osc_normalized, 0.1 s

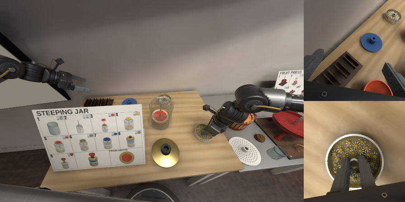R 455 -260 37, 11 17 -98, 83 -56 0, 17. L 595 437 207, 49 -59 -64, -77 -64 1, 110. Base. Head 5 45. Camera 131 7 578, 70 6 -71, 9 -100 0

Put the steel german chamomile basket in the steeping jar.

[-0.008, 0.011, 0.068, 0.000, 0.000, 0.000, 1.00, 0.002, 0.001, 0.001, 0.000, 0.000, 0.000, -1.00, 0.000, 0.000, 0.000, 0.000, 0.000]
